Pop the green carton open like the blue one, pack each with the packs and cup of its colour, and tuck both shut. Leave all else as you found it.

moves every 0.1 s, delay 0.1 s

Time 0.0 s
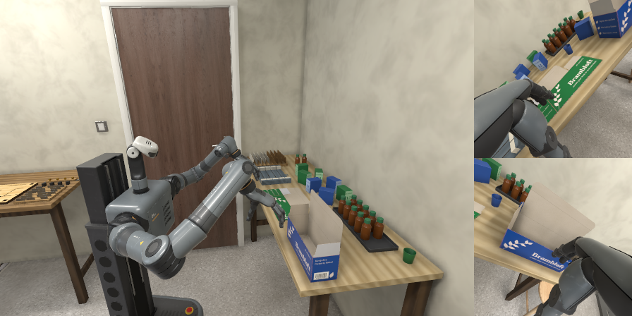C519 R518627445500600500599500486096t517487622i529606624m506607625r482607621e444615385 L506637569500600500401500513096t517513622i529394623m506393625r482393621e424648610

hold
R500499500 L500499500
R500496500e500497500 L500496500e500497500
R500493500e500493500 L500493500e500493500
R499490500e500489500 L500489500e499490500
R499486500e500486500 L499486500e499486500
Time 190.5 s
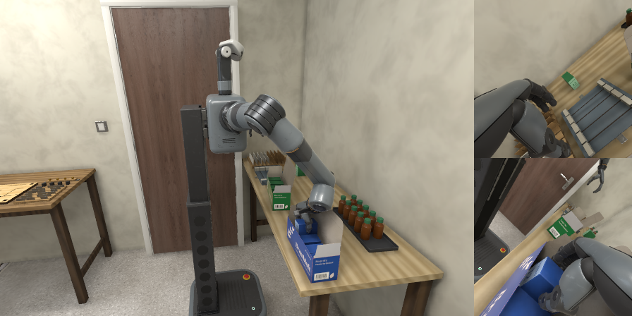C519 R561644459512599512483491598041t517516623i526574625m506573625r485574621e515527418 L527598669500600500400500495066t517495624i527412625m506412625r484411621e423571635

R500499497
R499499508
R498499515
R497505516
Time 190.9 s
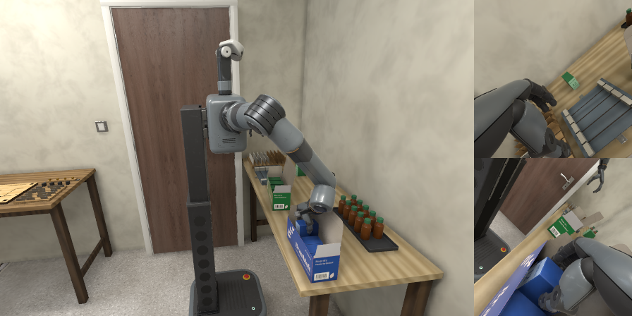C519 R561644459512599511483491598041t516516624i526574625m506573625r485574621e515527418 L527598669500600500400500495066t517495624i527412625m506412625r484411621e423571635

R498512513
R499517507
R500519502
R499517500
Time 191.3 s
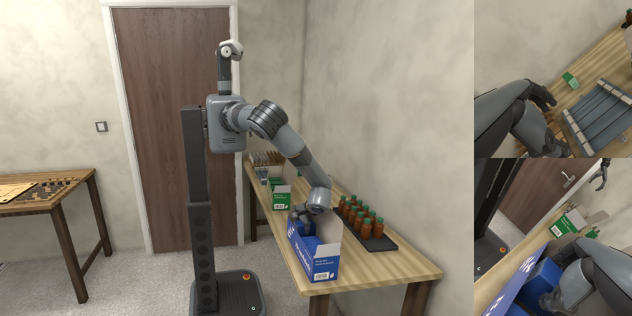C519 R561649464512599511483491598041t516516624i526574625m506573625r485574621e517531418 L527598669500600500400500495066t517495624i527412625m506412625r484411621e423571635

R499513500
R500506500
hold
R499501500
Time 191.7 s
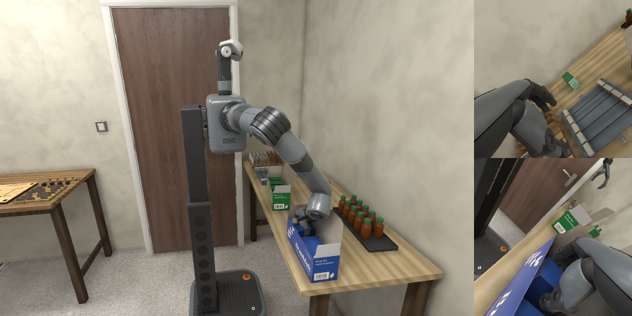C519 R561654464512599511483491598041t516516624i526573625m506573625r485574621e519535418 L527598669500600500400500495066t517495624i527412625m506412625r484411621e423571635

R499501500
Rt501513498i500495499m500495498r500498500 L501500500500501500500t500504500i500496500m500496500r500496500
Rt500504500i500498500m500498500r500499500 L506503501500505500500t500505500i500495500m500494500r500495500
R499498500t500499500i500501500m500501500r500501500 L513506502500510500500
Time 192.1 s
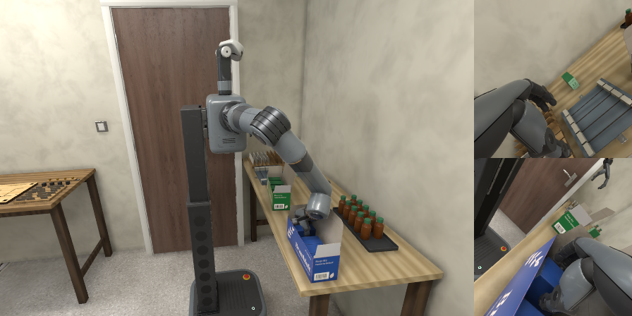C519 R561654464512599511483491598042t516515624i526573624m506573624r485574621e519535418 L527599669500600500400500497070t517496624i528410625m506410625r483409621e423571635

R500491500t500499500i500502500m500502500r500502500 L521510503500514500500m500498500
R501482500t500499500i500502500m500502500r500503500 L527513503500517501500
R501473501t500498500i500502500m500503500r500503500 L530514502499519501500
R500467500500501500500t500495500i501506500m500507500r499506500 L532515501499519500500
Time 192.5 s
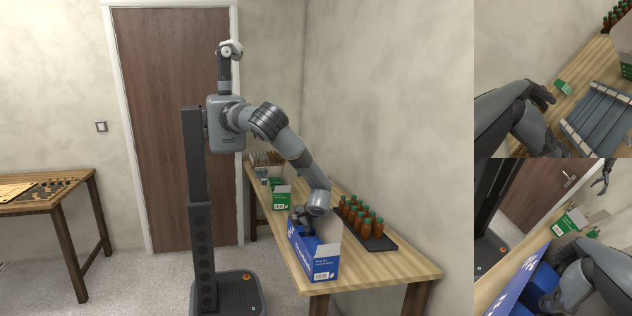C519 R561649464512599511483491598046t516513624i526576625m506575625r485576621e517532418 L537603669499600500402499519076t517499624i528407625m506407625r483407621e431570644

R496464498500505501500t501491500i501511500m500512500r499511500 L533516498499519499500
R492464496499510502500t501494500i501510500m500510500r499510500 L535517495499519499500
R491463493499514502500 L537518492500519499500
R492463490500517502500 L539519490500519499500
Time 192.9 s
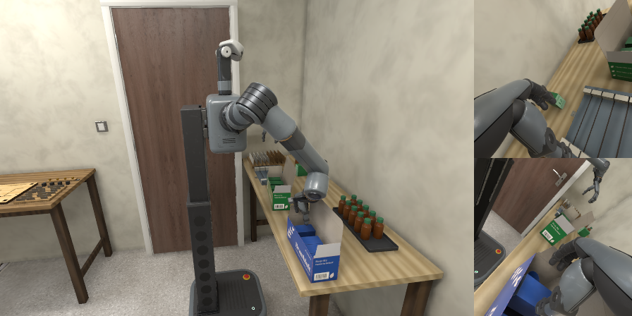C519 R558633463511599509494492599064t517506624i527586625m506587625r484587621e510519419 L552611668499600498412500547076t517499624i528407625m506407625r483407621e446570655

R494463488500518503500i500501500e467470510 L541520488500519498500
R498464487499518503500e464476511 L542521485500518498500
R502465485499517503500e465482511 L543523483500518497500
R504468482500517503500e467488510 L542524483501519497500
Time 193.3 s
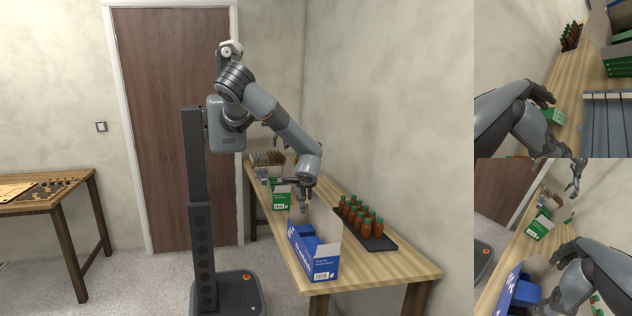C519 R556616457510599505521493598066t517505624i527588625m506588625r484588621e495505423 L570620662500600498429501570076t517499624i528407625m506407625r483407621e466572662

R508471479500517503500e471494508 L541524484502519496500
R511474477499518504500e475498506 L540523486502518496500
R513478476499518504500e481501504 L538523489502518496500
R514482474499517503500e488501503 L535523492503518496500
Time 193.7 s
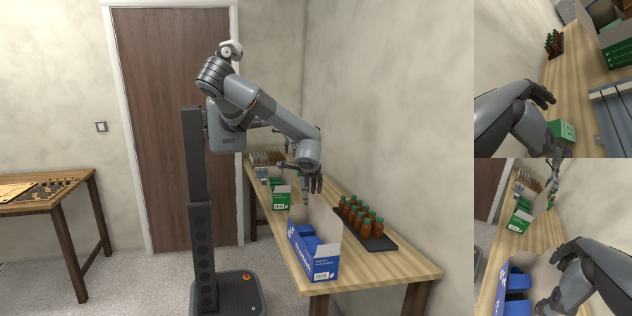C519 R559604448506600502547495588066t517505624i527588625m506588625r484588621e482502428 L588631655504600500451502587076t517499624i528407625m506407625r483407621e489578659

R516486472499517503500e493503500 L532522495503518496500
R517489472499517503500e498502499 L530520497503518496500
R514493476500515503500 L523517499503515496500
R510496481499511502500 L516513501502512497500
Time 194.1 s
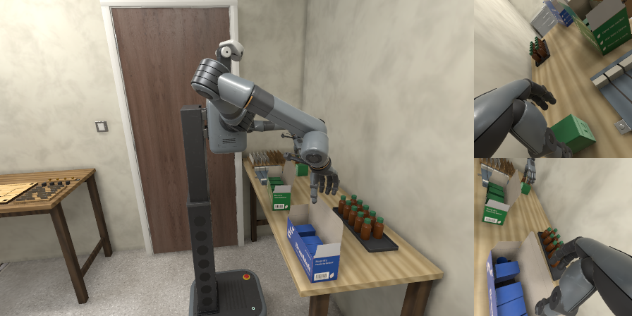C519 R566598436501600501568499574066t517505624i527588625m506588625r484588621e479503428 L602640653510599501477501597076t517499624i528407625m506407625r483407621e510579652

R505498490499506501500 L507506502
L502501501501502500500
hold
hold
